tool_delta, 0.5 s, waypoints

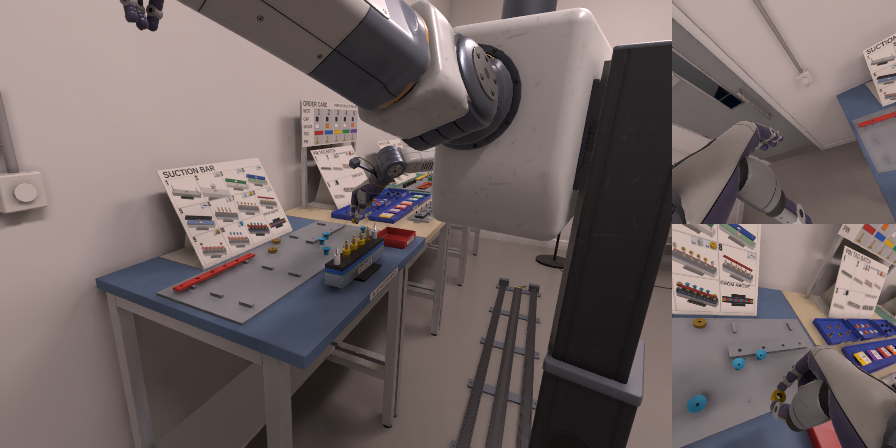R 63 302 1110, -23 97 -8, -34 0 94, 5, tips 15 31 125, 16 59 126, 7 45 63, -10 42 56, -22 42 51. L -185 -120 509, 0 100 0, 98 0 -20, 96, tips 15 12 123, 21 -106 124, 4 -106 125, -13 -107 122, -28 -104 102. Base. Camera 1257, 0 28 96, 100 -1 0

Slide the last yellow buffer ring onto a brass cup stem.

R517393461511500458495t501511497i501491497m500500500r501499501l500500500 L500500500500500500500 B500499500
